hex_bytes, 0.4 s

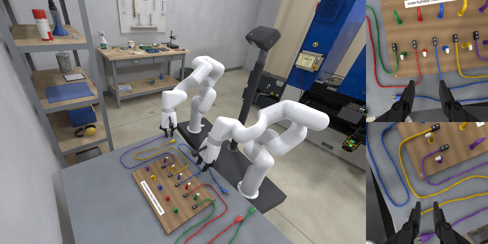R -36 730 916, 8 94 -34, -97 0 -23, 24. L 159 705 641, -26 95 -15, -47 1 88, 46. Camera 858, 4 56 82, 100 -8 0

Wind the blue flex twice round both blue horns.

9EA60E92686B94471CBBF6A169983C9CD8E02FE7AD
